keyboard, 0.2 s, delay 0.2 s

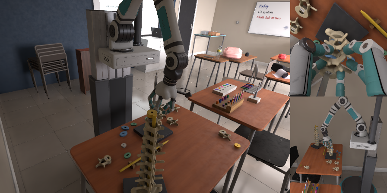R 93 410 709, -16 97 18, -90 -7 -42, 39, tips 0 -28 143, 26 -9 143, 14 19 142, -14 27 145, -27 -14 145. Base. Camera 574, 2 44 90, 100 -5 0

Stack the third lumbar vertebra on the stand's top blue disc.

> d2 r1 s2 z25 thumb 0 -11 2 index 13 -4 3 middle 8 11 2 ring -8 11 3 little -14 -5 3
